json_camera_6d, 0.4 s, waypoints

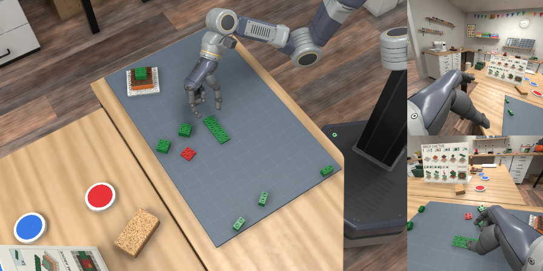R 12 -71 1262, 30 88 37, -90 39 -20, 26, tips 15 19 124, 15 75 125, 7 44 74, -10 40 66, -22 39 59. L 439 20 952, -74 39 55, 22 -64 74, 96, tips 15 12 123, 21 -106 124, 4 -106 125, -13 -107 122, -28 -104 102. Base. Camera 1125, -4 -52 -85
{"right": {"position": [0.012, -0.071, 1.262], "rotation": [0.317, 0.276, -0.908, -0.900, 0.391, -0.196], "gripper": 0.026, "thumb": [0.015, 0.019, 0.124], "index": [0.015, 0.075, 0.125], "middle": [0.007, 0.044, 0.074], "ring": [-0.010, 0.040, 0.066], "little": [-0.022, 0.039, 0.059]}, "left": {"position": [0.439, 0.020, 0.952], "rotation": [-0.638, -0.665, -0.388, 0.219, -0.640, 0.737], "gripper": 0.096, "thumb": [0.015, 0.012, 0.123], "index": [0.021, -0.106, 0.124], "middle": [0.004, -0.106, 0.125], "ring": [-0.013, -0.107, 0.122], "little": [-0.028, -0.104, 0.102]}, "base": [0.000, 0.000, 0.000]}

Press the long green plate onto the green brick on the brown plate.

{"right": {"position": [0.031, -0.042, 1.280], "rotation": [0.409, 0.236, -0.881, -0.837, 0.482, -0.259], "gripper": 0.026, "thumb": [0.016, 0.018, 0.124], "index": [0.015, 0.075, 0.125], "middle": [0.007, 0.044, 0.074], "ring": [-0.010, 0.040, 0.065], "little": [-0.022, 0.040, 0.059]}, "left": {"position": [0.439, 0.020, 0.952], "rotation": [-0.637, -0.665, -0.389, 0.219, -0.640, 0.737], "gripper": 0.096, "thumb": [0.015, 0.012, 0.123], "index": [0.021, -0.106, 0.124], "middle": [0.004, -0.106, 0.125], "ring": [-0.013, -0.107, 0.122], "little": [-0.028, -0.104, 0.102]}, "base": [0.000, 0.000, 0.000]}
